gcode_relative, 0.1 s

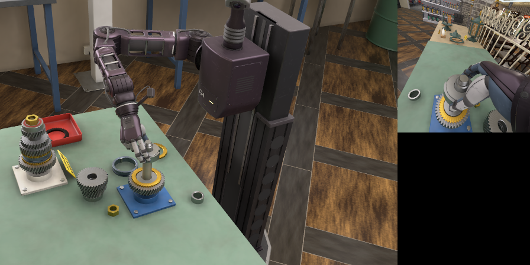R 394 121 183, -37 25 -90, 50 87 4, 63, tips 12 -1 105, 20 75 106, 5 75 106, -8 36 47, -18 35 43. Base. Camera 846 1045 992, -46 -68 -58, -86 50 10

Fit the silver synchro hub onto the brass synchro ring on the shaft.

G91 G1 X0.2 Y-0.2 Z-10.7 A0.0 B0.0 C0.0 S47.7
